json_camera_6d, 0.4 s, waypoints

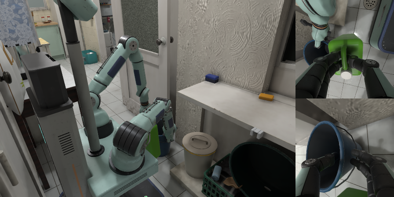R 169 328 1729, 1 36 93, 42 84 -33, 33, tips 0 -28 176, 15 27 178, -15 27 178. L 1 190 1523, 13 84 52, -65 47 -60, 0, tips 0 9 175, 15 -4 177, -15 -7 178. Camera 1354, -4 -89 -46
{"right": {"position": [0.169, 0.328, 1.729], "rotation": [0.907, -0.396, 0.143, 0.421, 0.843, -0.334], "gripper": 0.033, "thumb": [0.000, -0.028, 0.176], "index": [0.015, 0.027, 0.178], "middle": [-0.015, 0.027, 0.178]}, "left": {"position": [0.001, 0.190, 1.523], "rotation": [0.751, 0.259, -0.607, -0.647, 0.472, -0.599], "gripper": 0.000, "thumb": [0.000, 0.009, 0.175], "index": [0.015, -0.004, 0.177], "middle": [-0.015, -0.007, 0.178]}}

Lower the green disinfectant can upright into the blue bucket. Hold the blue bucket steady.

{"right": {"position": [0.169, 0.328, 1.727], "rotation": [0.908, -0.395, 0.137, 0.418, 0.844, -0.336], "gripper": 0.021, "thumb": [0.000, -0.022, 0.176], "index": [0.015, 0.021, 0.178], "middle": [-0.015, 0.021, 0.178]}, "left": {"position": [-0.031, 0.100, 1.499], "rotation": [0.721, 0.290, -0.630, -0.683, 0.452, -0.574], "gripper": 0.000, "thumb": [0.000, -0.016, 0.160], "index": [0.015, 0.016, 0.166], "middle": [-0.015, 0.014, 0.166]}}
